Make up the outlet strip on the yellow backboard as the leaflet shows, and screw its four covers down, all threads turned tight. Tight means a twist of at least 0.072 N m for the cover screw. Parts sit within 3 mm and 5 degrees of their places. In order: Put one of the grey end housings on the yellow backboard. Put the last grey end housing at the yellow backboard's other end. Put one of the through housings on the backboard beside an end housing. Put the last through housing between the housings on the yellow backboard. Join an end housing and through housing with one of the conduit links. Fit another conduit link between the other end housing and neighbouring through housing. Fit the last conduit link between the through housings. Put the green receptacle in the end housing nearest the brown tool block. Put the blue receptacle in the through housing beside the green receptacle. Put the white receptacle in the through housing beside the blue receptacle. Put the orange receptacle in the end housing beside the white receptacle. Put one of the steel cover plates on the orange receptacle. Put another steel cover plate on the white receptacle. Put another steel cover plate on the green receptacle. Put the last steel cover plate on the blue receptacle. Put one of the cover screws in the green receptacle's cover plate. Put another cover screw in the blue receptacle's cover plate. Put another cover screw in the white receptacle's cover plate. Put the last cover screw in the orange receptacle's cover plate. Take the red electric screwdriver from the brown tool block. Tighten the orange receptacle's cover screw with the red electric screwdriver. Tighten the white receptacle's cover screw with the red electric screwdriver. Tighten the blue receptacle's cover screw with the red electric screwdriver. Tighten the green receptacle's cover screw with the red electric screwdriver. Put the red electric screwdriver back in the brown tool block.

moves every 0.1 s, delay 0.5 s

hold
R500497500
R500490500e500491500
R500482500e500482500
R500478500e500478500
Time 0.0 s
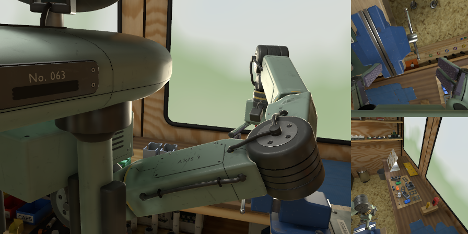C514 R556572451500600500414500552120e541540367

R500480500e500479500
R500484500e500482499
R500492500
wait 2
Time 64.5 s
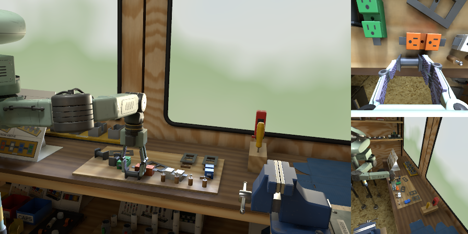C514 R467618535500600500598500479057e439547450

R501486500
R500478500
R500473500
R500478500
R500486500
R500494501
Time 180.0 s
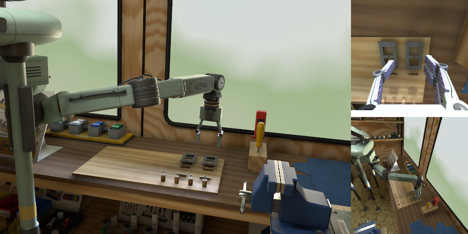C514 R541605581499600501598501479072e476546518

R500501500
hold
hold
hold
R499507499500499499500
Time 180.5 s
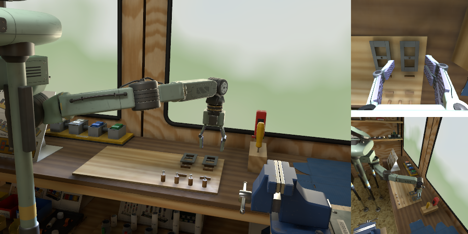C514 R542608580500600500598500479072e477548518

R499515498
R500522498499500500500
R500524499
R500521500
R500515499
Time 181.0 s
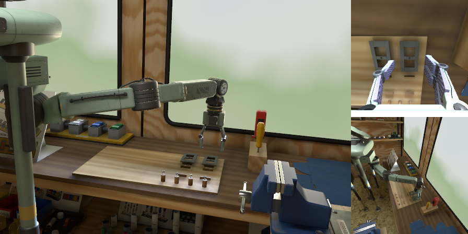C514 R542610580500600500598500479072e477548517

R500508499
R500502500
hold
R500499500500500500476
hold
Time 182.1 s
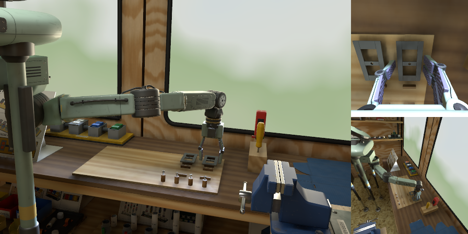C514 R542621580500600499598500479060e478554517

hold
hold
R500493500
R500486500
R500476500
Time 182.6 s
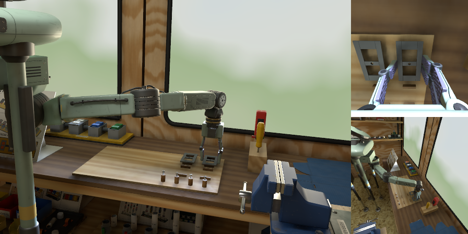C514 R542621580500600499598500479057e477554517

R500472500
R500477500
R499486500
R500493500
hold
hold
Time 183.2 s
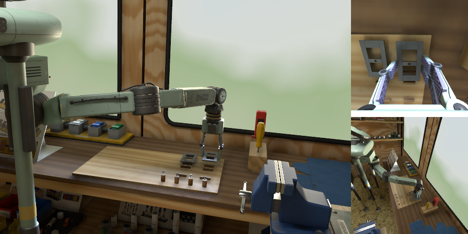C514 R542615580500600499598500479057e477551517

hold
R492500505
R483499510
R471497518
R461497524
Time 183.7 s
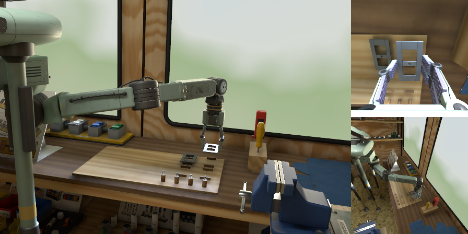C514 R542608580500600499598500479057e477547517

R455497528
R454496528
R453496529501501501500
R454496528
R454496529
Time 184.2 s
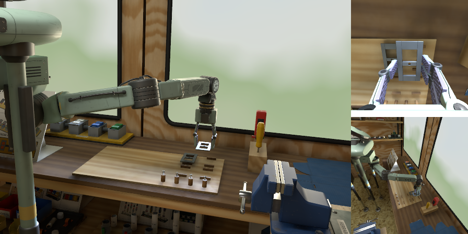C514 R530607587501600499598499479057e476545515

R454496528
R453496528
R453496529
R454496529
R453496529500501500500
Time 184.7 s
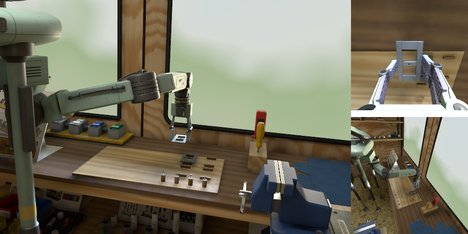C514 R505605604501600500598499478057e475540518

R453496529
R454497528
R455497528
R453496529
R453496529
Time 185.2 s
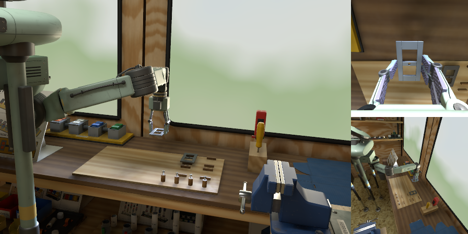C514 R480603620500600500597500477057e472537530

R453496528
R455496527
R457497527
R464501522500501501500
R472505517
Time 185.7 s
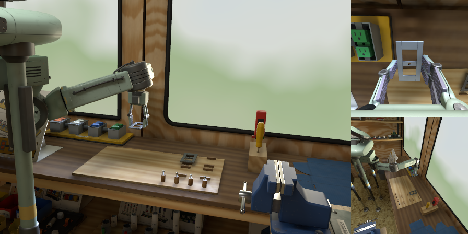C514 R455601636501600500597499477057e465536547

R486509509501500500500
R495511503
R499509500
R501504500
R501502500
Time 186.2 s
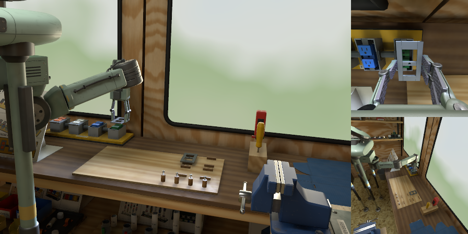C514 R434601650500600499597500476057e456537562

R500501500
hold
hold
R500500500
hold
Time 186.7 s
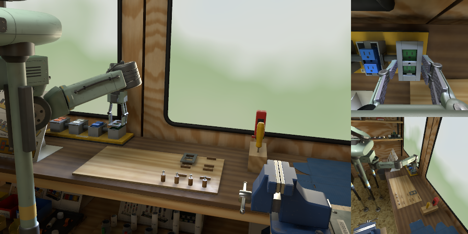C514 R433605651500600500597500477057e456538563

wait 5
R500501499
R500502498
R501503499
R501504500
R500505500
R500505500
R500505500501500500500
R500504500
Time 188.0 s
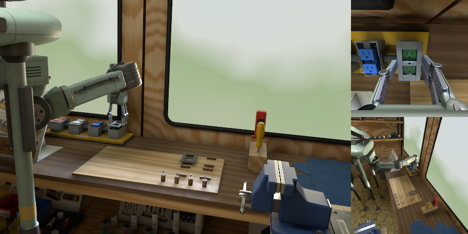C514 R433606650500600500597500477057e456539563

hold
R500501500
hold
hold
R500501500500500500512
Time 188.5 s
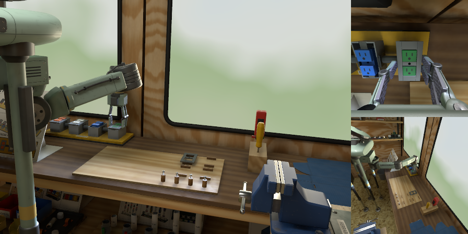C514 R433609650500600501597500477057e457540563

hold
hold
hold
hold
hold
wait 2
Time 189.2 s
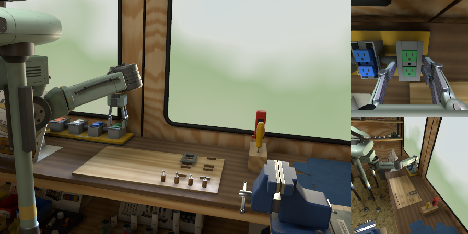C514 R433609650500600500597500477066e457540563

R500492500
R502485499500500500503
R509485493
R518491487
R529496479
R539499472
R544500468
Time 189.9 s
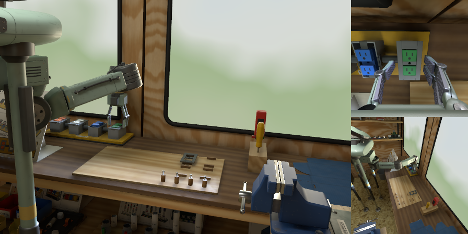C514 R434606650500600501597500477070e457538562

R545500468
R543500470
R545500468
R545500468
R545500468499499500500
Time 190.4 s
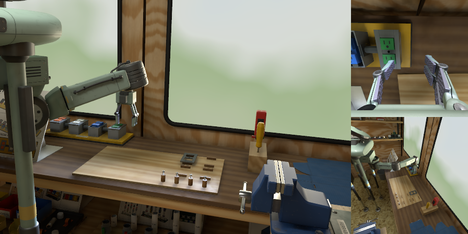C514 R450603637500600501597500477072e465536548

R543500469
R544501469
R543501469
R544500469
R544500468
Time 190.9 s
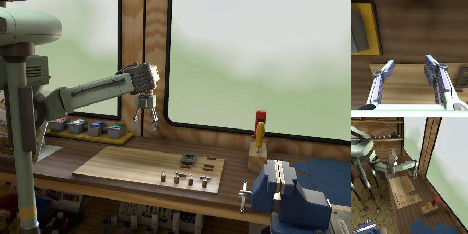C514 R474603620500600501597500477072e472536529

R544500469
R543500469
R544501469
R538502473500499500500
R530504479
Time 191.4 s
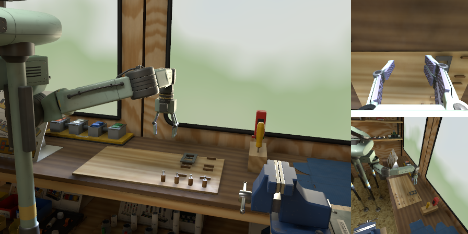C514 R497603602500600500597500478072e475538514

R517508488
R506512495
R502510499
R500505500
R500502500
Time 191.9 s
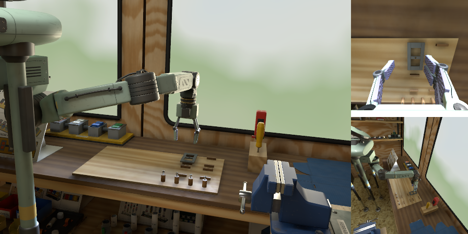C514 R518604586499600500598501479072e476541506

hold
R500501500
hold
hold
hold
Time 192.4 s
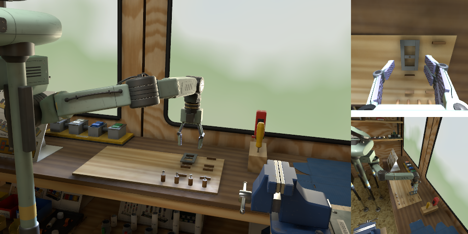C514 R520608585500600500598500479072e476543506

R500507500
R500516501
R499523501499500499500
R499525500
R500520500500500500500
R501515500
R501508500
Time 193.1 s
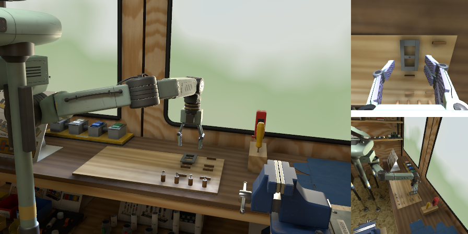C514 R520610584500600500598500478072e477544506

hold
hold
R500500500500500500476
hold
hold
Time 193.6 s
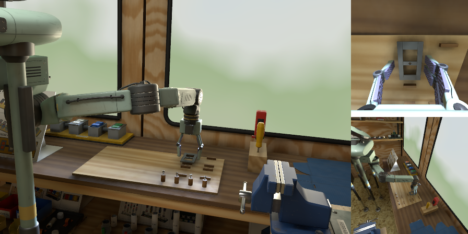C514 R520621585500600499598500478072e477549506

hold
hold
hold
hold
hold
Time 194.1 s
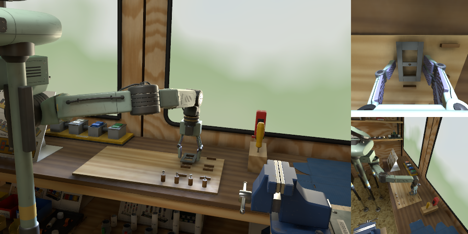C514 R520621585500600500598500478063e477549506

hold
hold
R500493500
R500485500
R500476500
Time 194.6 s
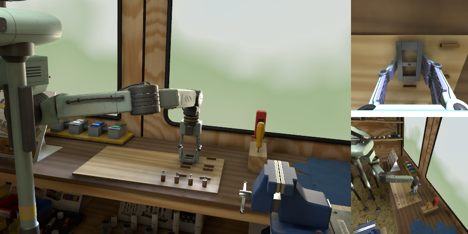C514 R520621585500600500598500478057e477549506

R500471500
R500476500
R500485500
R500494500
hold
hold
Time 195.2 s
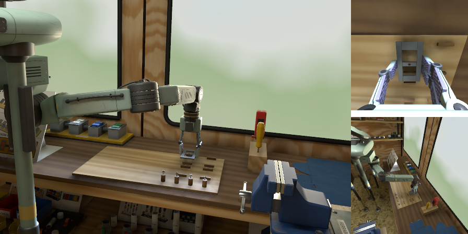C514 R520614585500600500598500478057e477544506

R493499504
R484499509
R472498517
R463497523
R457496526
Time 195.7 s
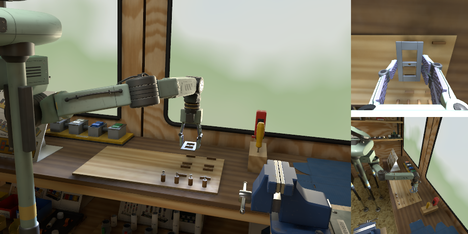C514 R520608585500600500598500479057e476543506

R455496527
R456497527500501500500
R455496527
R455496527
R456497527
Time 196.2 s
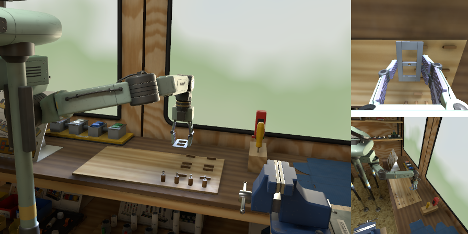C514 R507607593500600499598500478057e476540509

R456497527
R455496527
R455496527
R456497527
R455497527
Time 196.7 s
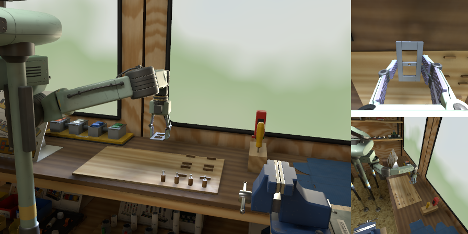C514 R485606607501600499597499478057e474537518

R455497527501501501500
R457497526
R456497526
R454496527
R456496527
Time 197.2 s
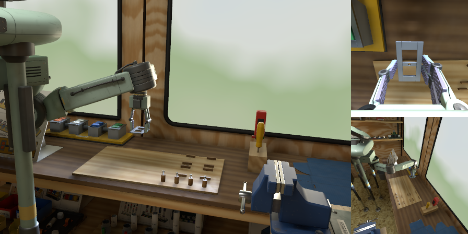C514 R459604624501600499597499478057e469535537

R455496528
R455497528
R456497526
R460498524
R468502519
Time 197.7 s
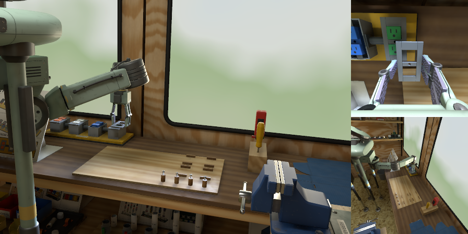C514 R435602639500600500597500477057e460534555

R478507513
R489509507
R497509502
R500507500
R500504500500501500500
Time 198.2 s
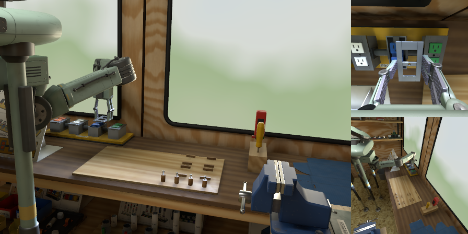C514 R412601654500600500597500477057e446536572

R500502500
hold
R501501500
hold
hold
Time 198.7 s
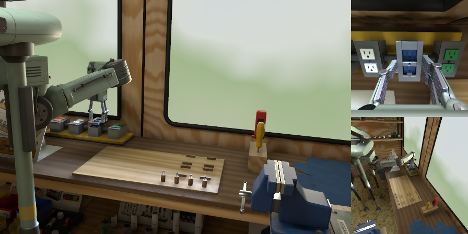C514 R408605657500600500597500477057e445538574

hold
hold
hold
hold
hold
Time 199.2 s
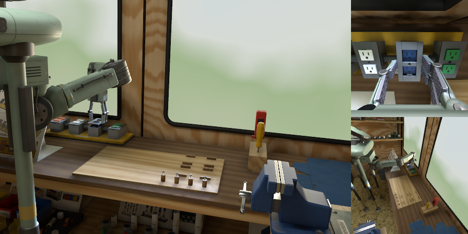C514 R408605657500600500597500476057e445538575

hold
R500501499
R500503499501499500500
R500504499
R500504500
R500504500
R499505500
R500505500
R500504500
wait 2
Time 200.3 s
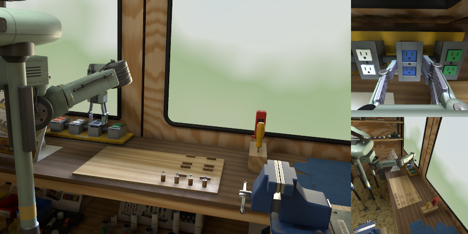C514 R408607657500600501597500477057e446539574

R500500500
R500500500500500500512
hold
hold
hold
hold
